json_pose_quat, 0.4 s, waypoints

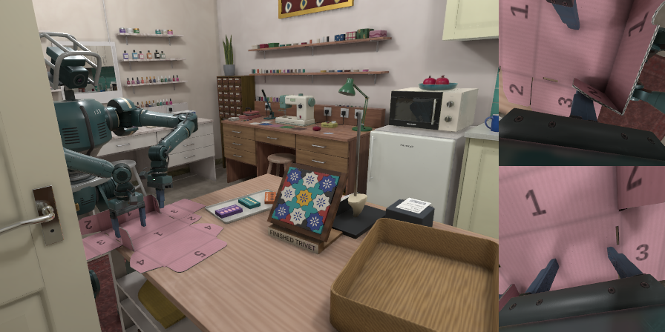R 498 -64 15, 1 0 -100, 2 -100 0, 92. L 455 97 37, 10 -15 -98, -99 0 -10, 0. Base. Camera 1536 -593 557, -63 72 -29, 76 65 -4
{"right": {"position": [0.498, -0.064, 0.015], "rotation": [0.000, 1.000, 0.011, 0.006], "gripper": 0.092}, "left": {"position": [0.455, 0.097, 0.037], "rotation": [0.018, 0.701, -0.708, 0.089], "gripper": 0.000}, "base": [0.000, 0.000, 0.000]}

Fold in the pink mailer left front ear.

{"right": {"position": [0.492, -0.068, -0.004], "rotation": [0.012, 1.000, 0.018, -0.004]}, "left": {"position": [0.439, 0.063, 0.028], "rotation": [0.076, 0.699, -0.707, 0.075]}, "base": [0.001, 0.000, 0.000]}
